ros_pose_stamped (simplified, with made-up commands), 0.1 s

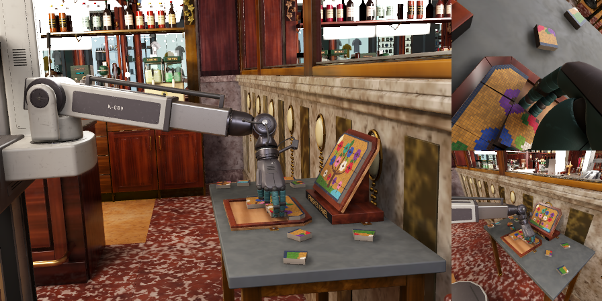R 652 -234 30, 5 21 -98, -11 -97 -21, 46, tips 15 14 122, 23 76 123, 6 75 123, -8 27 65, -16 31 56. Base. Camera 313 -1484 410, 16 97 -16, 98 -17 -4
pose: {position: {x: 0.6524, y: -0.2336, z: 0.0300}, orientation: {x: -0.992, y: 0.059, z: -0.020, w: 0.105}}
gripper: {position: 0.0463}
thumb: {thumb_x: 0.0149, thumb_y: 0.0139, thumb_z: 0.1222}
index: {index_x: 0.0233, index_y: 0.0756, index_z: 0.1231}
middle: {middle_x: 0.0058, middle_y: 0.0748, middle_z: 0.1229}
ring: {ring_x: -0.0076, ring_y: 0.0273, ring_z: 0.0648}
little: {little_x: -0.0165, little_y: 0.0311, little_z: 0.0561}
base: {forward: 0.0000, left: 0.0000, turn_left: 0.000}

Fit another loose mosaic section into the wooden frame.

pose: {position: {x: 0.6519, y: -0.2335, z: 0.0307}, orientation: {x: -0.993, y: 0.058, z: -0.019, w: 0.104}}
gripper: {position: 0.0478}
thumb: {thumb_x: 0.0149, thumb_y: 0.0129, thumb_z: 0.1222}
index: {index_x: 0.0233, index_y: 0.0765, index_z: 0.1231}
middle: {middle_x: 0.0059, middle_y: 0.0750, middle_z: 0.1229}
ring: {ring_x: -0.0076, ring_y: 0.0284, ring_z: 0.0649}
little: {little_x: -0.0161, little_y: 0.0312, little_z: 0.0565}
base: {forward: 0.0000, left: 0.0002, turn_left: 0.000}
